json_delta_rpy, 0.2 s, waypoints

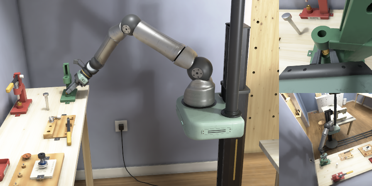R 684 -332 49, 76 13 -63, 16 -99 0, 23. Base. Camera 434 1587 794, -7 -92 -38, -100 9 -4

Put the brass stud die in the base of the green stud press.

{"arm": {"position": {"x": 0.0, "y": 0.0, "z": -1.0}, "grip": 0.30}, "base": {"forward": 0.0, "left": 0.2, "turn_left": 0.0}}
